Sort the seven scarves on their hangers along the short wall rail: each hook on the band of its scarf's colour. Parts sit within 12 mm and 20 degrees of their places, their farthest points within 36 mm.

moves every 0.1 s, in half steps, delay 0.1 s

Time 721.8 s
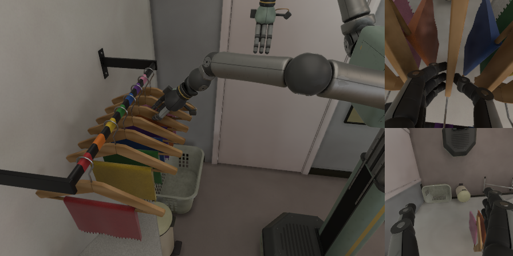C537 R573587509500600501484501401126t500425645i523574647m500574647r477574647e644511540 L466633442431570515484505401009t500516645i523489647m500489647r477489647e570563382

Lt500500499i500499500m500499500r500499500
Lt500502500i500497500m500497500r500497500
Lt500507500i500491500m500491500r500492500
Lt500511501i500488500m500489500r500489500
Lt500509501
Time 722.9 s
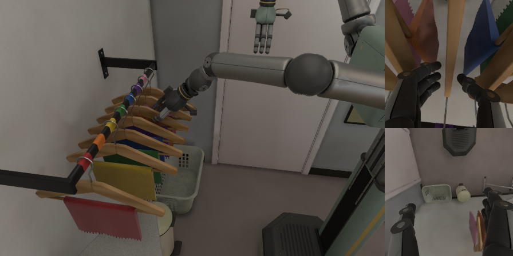C537 R574587508500600501484501401126t500425645i523574647m500574647r477574647e644511540 L467633442431570515483505402031t500525645i523477647m500477647r477476647e570563382

L522464495e506474492
L532446492
L540440498
L541442522
L534458550498502499500
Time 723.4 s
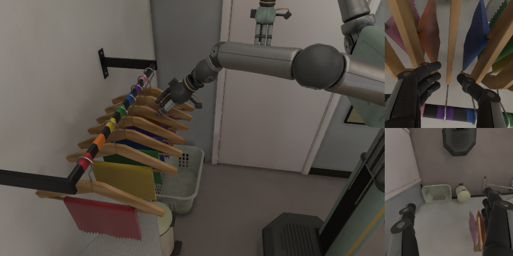C537 R574587508500600501484501401126t500425645i523574647m500574647r477574647e644511540 L474621443430570515483505402031t500525645i523477647m500477647r477476647e573554378

L521484567
L508504570500500500500
L502514555e497512559
L500510536
L500504516
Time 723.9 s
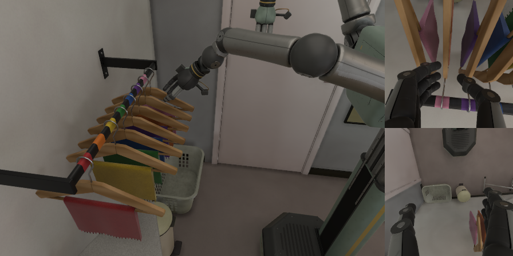C537 R573587509500600501484501401126t500425645i523574647m500574647r477574647e644511540 L477620459431571516483505402031t500525645i523477647m500477647r477476647e573554391

hold
hold
hold
hold
hold
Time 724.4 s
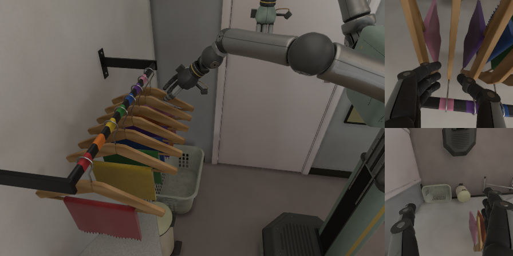C537 R574587508500600501484501401126t500425645i523574647m500574647r477574647e644511540 L477620460431571516483505402031t500525645i523477647m500477647r477476647e573555392

hold
L502500497
hold
L502498497
hold
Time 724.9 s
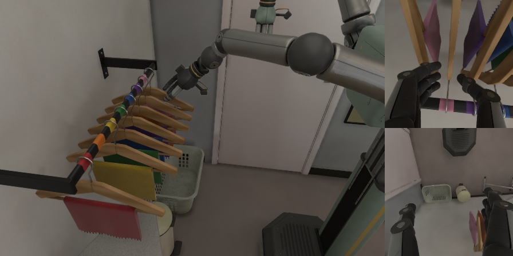C537 R574587509500600501484501401126t500425645i523574647m500574647r477574647e644511540 L477621460431571516483505402031t500525645i523477647m500477647r477476647e573555392

hold
L494514501
L485530503t500499500i500502500m500503500r500503500
L479538504t500495500i500505500m500506500r500506500
L478538503i500505500
L482532501i500505500m500506500r500506500
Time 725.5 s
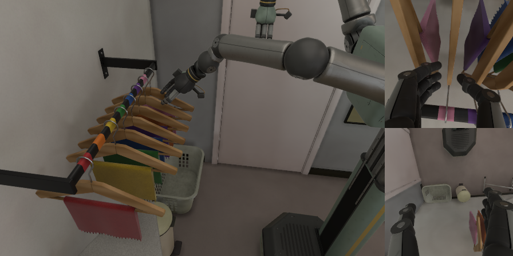C537 R573587509500600501484501401126t500425645i523574647m500574647r477574647e644511540 L473628461431571516483505402025t500523645i523479647m500480647r477480647e572561396

L489526501t500495500i500505500m500506500r500506500
L494514498t500495500i500505500m500506500r500506500
L497506498i500505500m500506500r500506500
L501500498t500495500i500505499m500506499r500506499
Lt500495500i500506499m500506499r500506499
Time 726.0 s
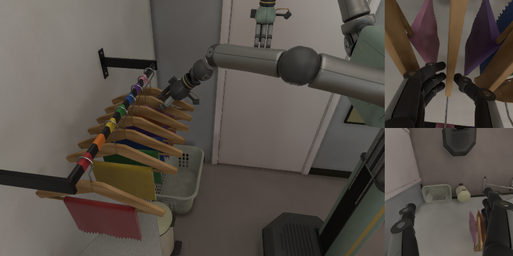C537 R574587509500600501484501401126t500425645i523574647m500574647r477574647e644511540 L469633461431571516483505402011t500517645i523486647m500488647r477488647e571565399

Lt500501500i500505500m500502499r500506499
Lt500501500r500501500
Lt500493497i500501499m500504498r500503498
Lt500481492i500505497m500509496r500507496
Lt500473487i500510495m500513495r500512495
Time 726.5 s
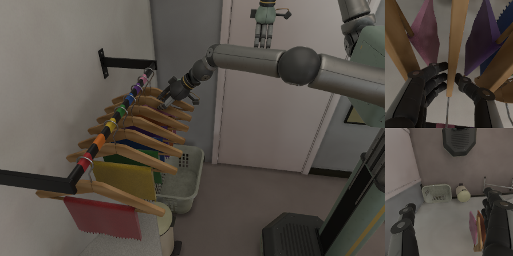C537 R573587509500600501484501401126t500425645i523574647m500574647r477574647e644511540 L469633462431571516483505402008t500516645i523490646m500491646r477491646e571565399

Lt500473485i500512494m500515493r500513494
Lt500474486i500513494r500514494
Lt500475487m500516493
L505490497
L508480496
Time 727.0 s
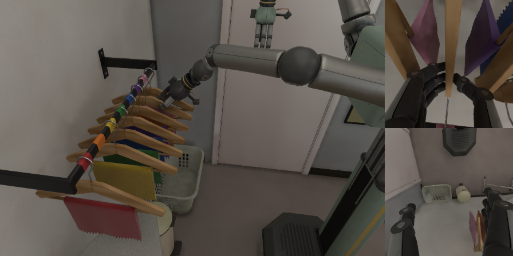C537 R573587509500600501484501401126t500425645i523574647m500574647r477574647e644511540 L470633461431571516483505402006t500514644i523490646m500490646r477491646e571564398

L511470496
L514468496
L518468494
L519470495
L524474496e505478494
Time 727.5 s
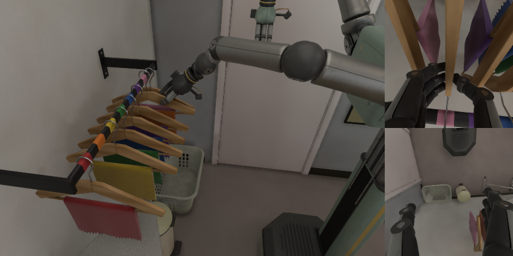C537 R574587509500600501484501401126t500425645i523574647m500574647r477574647e644511540 L473625461431571516483505402006t500514644i523490646m500490646r477490647e572559395

L528480494
L525484494
L519492495
L512496497
hold
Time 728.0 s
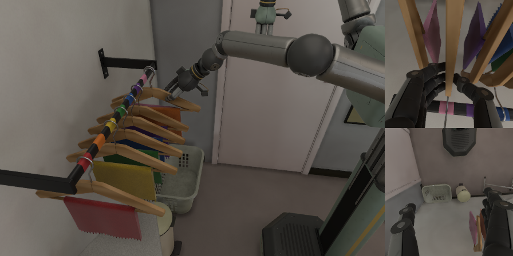C537 R574587509500600501484501401126t500425645i523574647m500574647r477574647e644511540 L478623460431571516483505402006t500514644i523490646m500490646r477490647e573555392

hold
L528494494
L553488491
L578482485
L595480483
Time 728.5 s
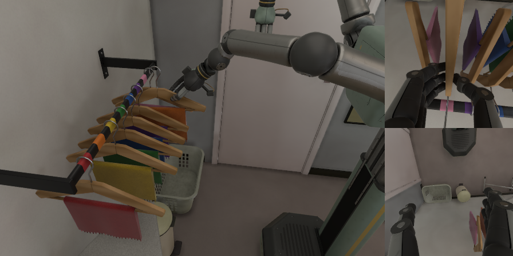C537 R573587509500600501484501401126t500425645i523574647m500574647r477574647e644511540 L487621459431571516483505402006t500514644i523490646m500490646r477490647e574552385

L605480483e514468460
L605480483e516466470
L608480483e517468472
L606482485e516472480
L605484483e516472487
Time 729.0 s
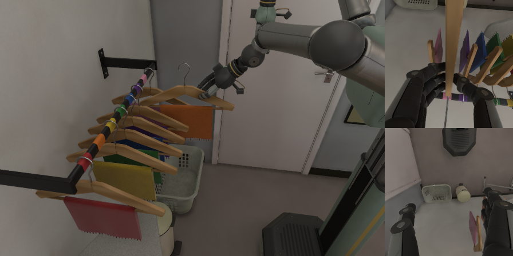C537 R574587509500600501484501401126t500425645i523574647m500574647r477574647e644511540 L516616455431570516482505402006t500514644i523490646m500490646r477490647e578542375

L608486483e519466495
L606486479e530448504
L604488475e544434509
L597490457497498500500t500476488i500512495r500515493e547436496
L581492436e537460466
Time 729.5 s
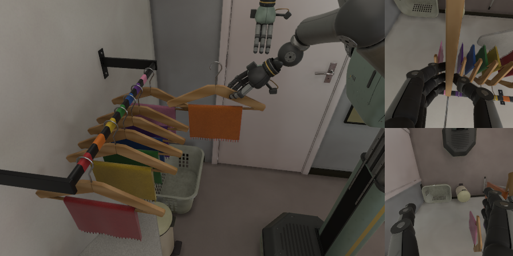C537 R574587509500600501484501401126t500425645i523574647m500574647r477574647e644511540 L544613448431570516482505402006t500514644i523490646m500490646r477490647e588528373

L551492413e527488427
L522496398e523508393
L501498389e528524377
L490500390e534540369
L487498393500500500500e544556367
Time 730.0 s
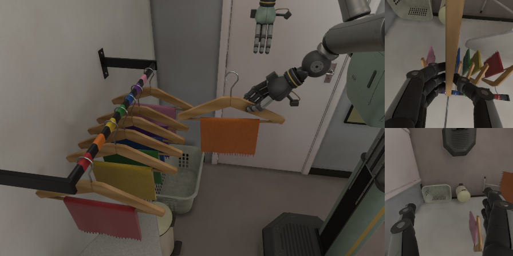C537 R573587508500600501484501401126t500425645i523574647m500574647r477574647e643511540 L549612421431570516482505402006t500514644i523490646m500491646r477491647e596531345

L489496397e555566373
L491496396e564578377
L491496399
L488496396
L487498398
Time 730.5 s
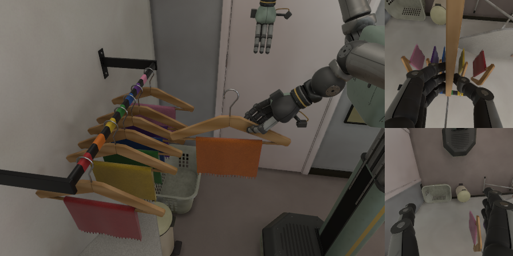C537 R574587508500600501484501401126t500425645i523574647m500574647r477574647e644511540 L545612393431571516482505402006t500514644i523490646m500491646r477491647e615553312

L486498395
L485496396
L477496403
L465498409
L439502429
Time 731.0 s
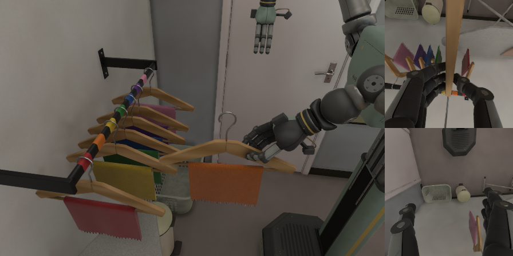C537 R574587508500600501484501401126t500425645i523574647m500574647r477574647e643511540 L538613364431571516483505402006t500514644i523490646m500491646r477491647e633577299

L416502454
L403504484
L398506506e435444528
L397508518500500503500e429442535
L399506522e420458544
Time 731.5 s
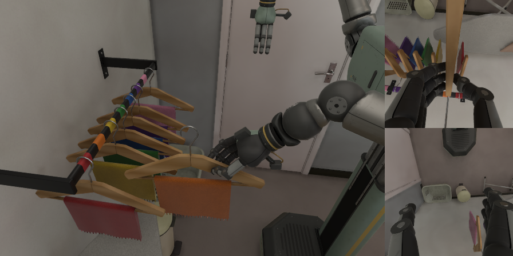C537 R573587508500600501484501401126t500425645i523574647m500574647r477574647e643511540 L511616359431571516483505402006t500514644i523490646m500491646r477491647e621567305

L401508522
L403512523
L400512523
L399514525
L402512524e422486573
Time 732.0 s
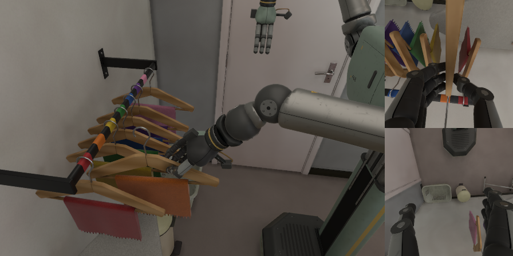C537 R573587508500600501484501401126t500425645i523574647m500574647r477574647e644511540 L483620363431571515483505402006t500514644i523490646m500491646r477491647e600562320

L407512524
L424508522
L448506518
L473498512t500476488m500517492r500516492
hold
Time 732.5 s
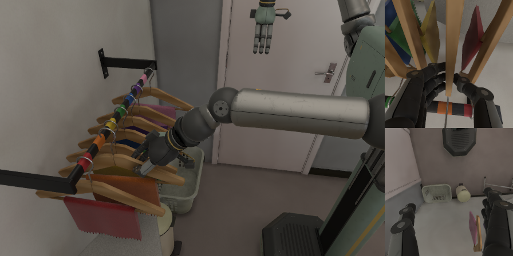C537 R573587508500600501484501401126t500425645i523574647m500574647r477574647e644511540 L464623366431571515483505402006t500514644i523490646m500491646r477491647e586562334

L505496504
hold
hold
hold
L503496505
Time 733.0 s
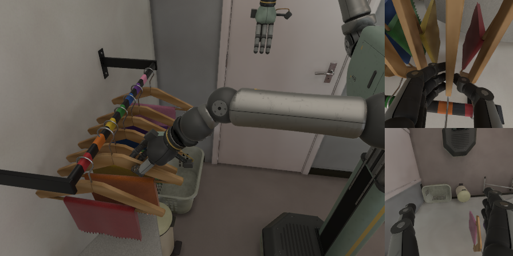C537 R573587508500600501484501401126t500425645i523574647m500574647r477574647e644511540 L464623366431571515483505402006t500514644i523490646m500491646r477491647e586562335

L505494507
hold
hold
L503496502
hold
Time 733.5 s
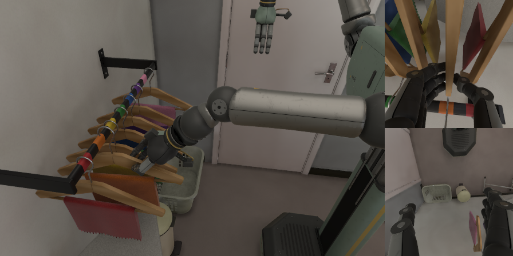C537 R573587508500600501484501401126t500425645i523574647m500574647r477574647e644511540 L464623367431570515483505402006t500514644i523490646m500491646r477491647e586562335

L498498503
L488496506
L479498507500502500500
L482506506
L488514506
